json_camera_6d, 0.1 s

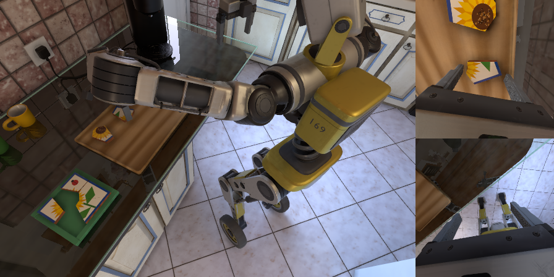R 88 -347 768, -3 58 82, 81 -46 36, 110. L -310 -105 822, -3 58 82, -67 -62 41, 92. Base. Camera 1551, 3 -58 -82
{"right": {"position": [0.088, -0.347, 0.768], "rotation": [-0.587, -0.670, 0.454, 0.809, -0.465, 0.360], "gripper": 0.110}, "left": {"position": [-0.310, -0.105, 0.822], "rotation": [-0.742, 0.536, -0.403, -0.669, -0.617, 0.413], "gripper": 0.092}, "base": [0.000, 0.000, 0.000]}

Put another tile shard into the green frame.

{"right": {"position": [0.088, -0.347, 0.768], "rotation": [-0.587, -0.670, 0.454, 0.809, -0.465, 0.360], "gripper": 0.110}, "left": {"position": [-0.309, -0.102, 0.827], "rotation": [-0.743, 0.535, -0.402, -0.669, -0.619, 0.412], "gripper": 0.092}, "base": [0.000, 0.000, 0.000]}
